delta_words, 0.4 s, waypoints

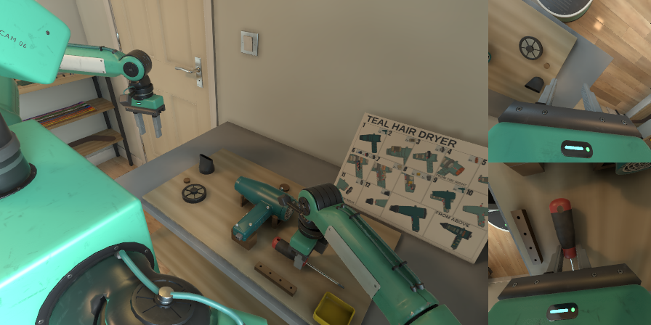R 158 613 433, -5 100 3, 62 1 78, 25. L -293 439 776, 1 100 -1, -94 1 33, 50. Base. Camera 651, 1 58 81, 100 -2 0

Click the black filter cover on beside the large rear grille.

R right 1 down 3 tipaway 0 close 25 L left 7 down 1 away 6 tipaway 1 B500500500
